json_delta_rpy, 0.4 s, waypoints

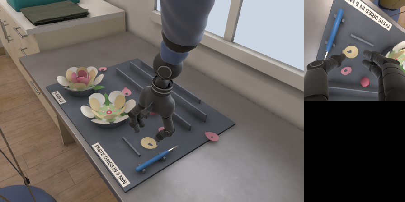R 377 -590 71, 1 20 -98, -2 98 20, 49, tips 0 -36 177, 15 35 178, -15 35 178. Base. Camera -132 -900 634, 69 41 -60, 53 -85 3

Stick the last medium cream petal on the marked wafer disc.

{"arm": {"position": {"x": 0.2, "y": 0.5, "z": -2.5}, "rotation": {"roll": 0.0, "pitch": 0.2, "yaw": 0.1}, "grip": 0.31, "thumb": {"thumb_x": 0.0, "thumb_y": 0.2, "thumb_z": 0.0}, "index": {"index_x": 0.0, "index_y": 0.2, "index_z": 0.0}, "middle": {"middle_x": 0.0, "middle_y": -0.1, "middle_z": 0.0}}, "base": {"forward": -0.1, "left": 0.0, "turn_left": 0.0}}
